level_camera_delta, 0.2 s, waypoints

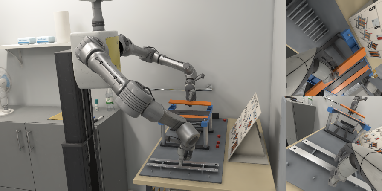R 140 649 1270, -20 98 6, 30 0 95, 18, tips 16 26 122, 17 75 124, 7 47 81, -11 44 71. L 265 470 1746, -31 19 -93, -12 -98 -16, 3, tips 17 -40 134, 24 -60 135, 7 -59 135, -12 -57 132. Base. Camera 687, -1 23 97, 100 6 0

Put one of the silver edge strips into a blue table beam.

R500500500500500500501t500500500i500500500m500500500r500500500 L496518492496499501497t500482493i499510496m500504498r500504498 B500500500
